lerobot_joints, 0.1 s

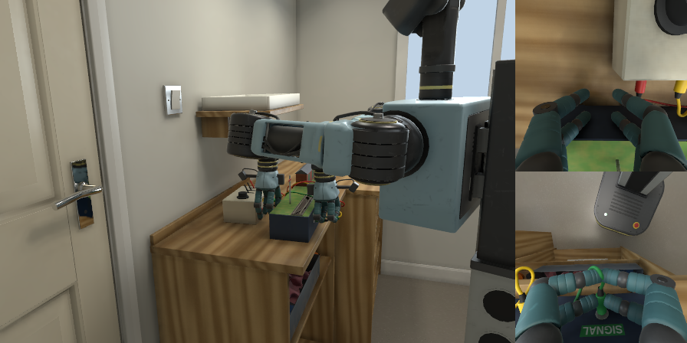R joints 92 36 -104 121 -91 80 156, 343 -89 28, -9 -3 -100, -32 95 0, 0, tips 19 -4 106, 19 5 107, -19 10 107, -19 -10 107. L joints 93 5 -102 69 -83 80 -5, 512 -22 50, 1 0 -100, 37 -93 0, 30, tips 19 23 131, 19 -23 131, -19 -23 131, -19 23 131. Torso joints 625. Base. Camera -177 820 418, 64 -74 -21, -76 -65 -3
{"right_j1.pos": 91.6, "right_j2.pos": 36.3, "right_j3.pos": -103.9, "right_j4.pos": 121.5, "right_j5.pos": -91.1, "right_j6.pos": 80.3, "right_j7.pos": 156.1, "right_grip.pos": 0, "right_thumb_x.pos": 18.5, "right_thumb_y.pos": -3.8, "right_thumb_z.pos": 106.3, "right_index_x.pos": 18.6, "right_index_y.pos": 5.3, "right_index_z.pos": 107.1, "right_middle_x.pos": -18.6, "right_middle_y.pos": 10.0, "right_middle_z.pos": 107.4, "right_ring_x.pos": -18.6, "right_ring_y.pos": -10.4, "right_ring_z.pos": 107.2, "left_j1.pos": 93.1, "left_j2.pos": 5.1, "left_j3.pos": -102.2, "left_j4.pos": 69.1, "left_j5.pos": -83.3, "left_j6.pos": 79.6, "left_j7.pos": -5.1, "left_grip.pos": 27, "left_thumb_x.pos": 18.6, "left_thumb_y.pos": 22.7, "left_thumb_z.pos": 131.2, "left_index_x.pos": 18.6, "left_index_y.pos": -23.4, "left_index_z.pos": 131.2, "left_middle_x.pos": -18.6, "left_middle_y.pos": -23.0, "left_middle_z.pos": 131.2, "left_ring_x.pos": -18.6, "left_ring_y.pos": 22.9, "left_ring_z.pos": 131.2, "t1.pos": 625.3, "forward.pos": 0.0, "left.pos": 0.0, "turn_left.pos": 0.0}

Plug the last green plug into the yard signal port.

{"right_j1.pos": 91.6, "right_j2.pos": 35.7, "right_j3.pos": -103.6, "right_j4.pos": 120.2, "right_j5.pos": -91.1, "right_j6.pos": 80.3, "right_j7.pos": 155.4, "right_grip.pos": 0, "right_thumb_x.pos": 18.6, "right_thumb_y.pos": 11.1, "right_thumb_z.pos": 92.3, "right_index_x.pos": 18.6, "right_index_y.pos": -16.0, "right_index_z.pos": 82.5, "right_middle_x.pos": -18.6, "right_middle_y.pos": -11.8, "right_middle_z.pos": 83.5, "right_ring_x.pos": -18.6, "right_ring_y.pos": 11.4, "right_ring_z.pos": 83.4, "left_j1.pos": 93.2, "left_j2.pos": 5.3, "left_j3.pos": -102.3, "left_j4.pos": 70.3, "left_j5.pos": -83.3, "left_j6.pos": 79.6, "left_j7.pos": -4.2, "left_grip.pos": 27, "left_thumb_x.pos": 18.6, "left_thumb_y.pos": 22.9, "left_thumb_z.pos": 131.2, "left_index_x.pos": 18.6, "left_index_y.pos": -23.3, "left_index_z.pos": 130.7, "left_middle_x.pos": -18.6, "left_middle_y.pos": -23.5, "left_middle_z.pos": 130.6, "left_ring_x.pos": -18.6, "left_ring_y.pos": 23.2, "left_ring_z.pos": 130.9, "t1.pos": 625.3, "forward.pos": 0.0, "left.pos": -0.1, "turn_left.pos": 0.0}
